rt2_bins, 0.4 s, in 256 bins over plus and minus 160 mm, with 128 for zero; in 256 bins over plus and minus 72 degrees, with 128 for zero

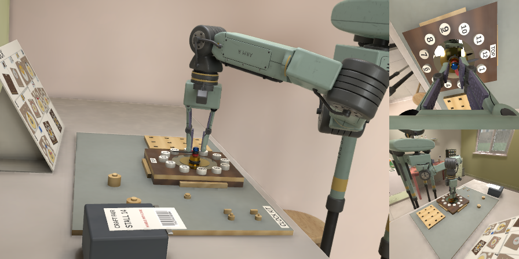R 610 19 84, 0 0 -100, 96 -27 0, 21. Base. Camera 890 1080 383, -24 -94 -24, -97 22 11

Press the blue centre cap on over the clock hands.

0 128 128 144 128 128 128 125 128 128 128
